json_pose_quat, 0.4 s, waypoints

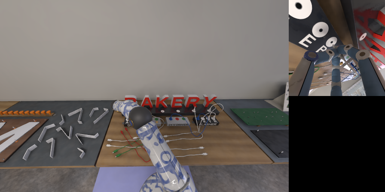R 615 204 77, 30 -52 -80, 39 -70 60, 2, tips 0 -4 143, 10 3 146, -11 4 146. Base. Camera 28 149 715, 82 -2 -58, -2 -100 0
{"arm": {"position": [0.615, 0.204, 0.077], "rotation": [0.306, 0.918, 0.239, 0.084], "gripper": 0.002, "thumb": [0.000, -0.004, 0.143], "index": [0.010, 0.003, 0.146], "middle": [-0.011, 0.004, 0.146]}, "base": [0.000, 0.000, 0.000]}

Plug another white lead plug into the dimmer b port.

{"arm": {"position": [0.616, 0.202, 0.071], "rotation": [0.301, 0.918, 0.245, 0.079], "gripper": 0.015, "thumb": [0.000, 0.006, 0.137], "index": [-0.020, -0.007, 0.124], "middle": [0.019, -0.006, 0.125]}}
